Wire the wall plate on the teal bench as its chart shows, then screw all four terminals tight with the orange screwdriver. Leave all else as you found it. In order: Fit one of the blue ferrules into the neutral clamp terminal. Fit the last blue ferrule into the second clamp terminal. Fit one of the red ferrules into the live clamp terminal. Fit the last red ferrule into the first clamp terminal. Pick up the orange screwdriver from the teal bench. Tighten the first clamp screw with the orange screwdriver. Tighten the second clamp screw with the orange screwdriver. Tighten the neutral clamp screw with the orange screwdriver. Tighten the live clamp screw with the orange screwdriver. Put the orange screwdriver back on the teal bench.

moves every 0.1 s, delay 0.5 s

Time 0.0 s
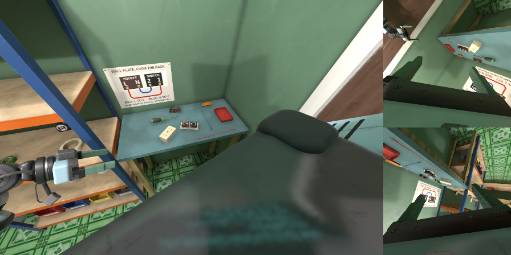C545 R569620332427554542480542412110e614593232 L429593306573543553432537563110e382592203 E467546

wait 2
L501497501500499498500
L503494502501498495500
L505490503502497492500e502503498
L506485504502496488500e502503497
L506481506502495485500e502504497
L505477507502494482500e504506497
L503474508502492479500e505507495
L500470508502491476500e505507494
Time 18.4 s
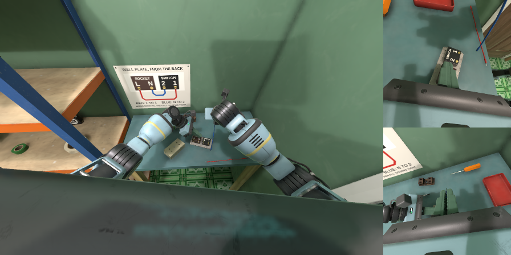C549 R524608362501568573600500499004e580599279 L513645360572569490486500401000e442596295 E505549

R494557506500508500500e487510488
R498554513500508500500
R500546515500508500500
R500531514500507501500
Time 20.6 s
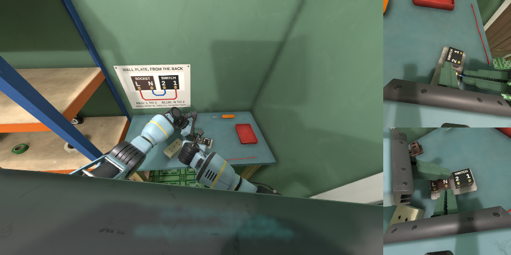C549 R507649349521568570596500472004e559612266 L514647361572569490485501401000e445594296 E505549

hold
hold
hold
hold
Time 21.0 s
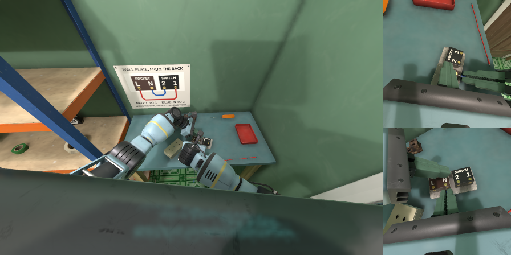C549 R507650349520569570596500473004e559612266 L514647361572569490485501401000e445594296 E505549

hold
hold
R500501500
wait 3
R500501501500500501500
R500501502
R501500503
R501500504499500500500
R501500505
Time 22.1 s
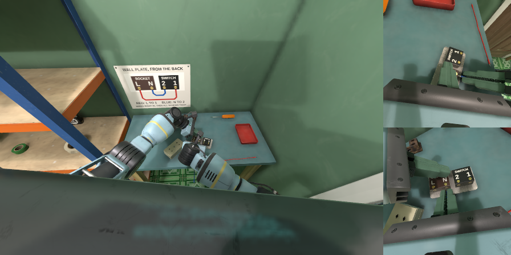C549 R507651349520569570596500473004e559612266 L514647361572569490485501401000e445594296 E505549

R501500505
R501500504
R501500504
hold
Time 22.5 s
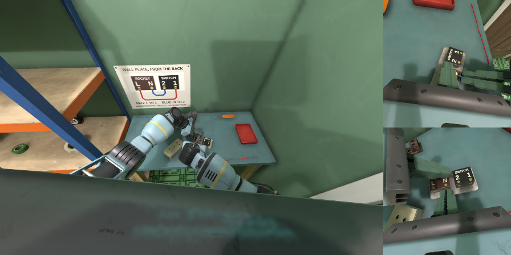C549 R507651349519569570596501473004e559612266 L514647361572569490485501401000e445594296 E505549

R500500501
hold
hold
R500500501501500500510
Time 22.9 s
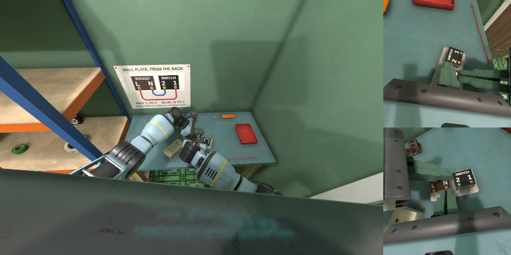C549 R507651351519570569596500473004e559612267 L514647361572569490485501401000e445594296 E505549

hold
hold
hold
R499496496499499500506
R498486490498498500500
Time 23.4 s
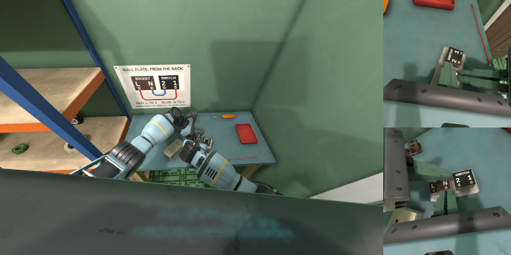C549 R507651351519570569596500473004e558612267 L514647361572569490485501401000e445594296 E505549

R497481480495492500505e516501498
R496482468490482499500e528502496
R496487459486474498505e533502494
R497493454484471497500e532501494
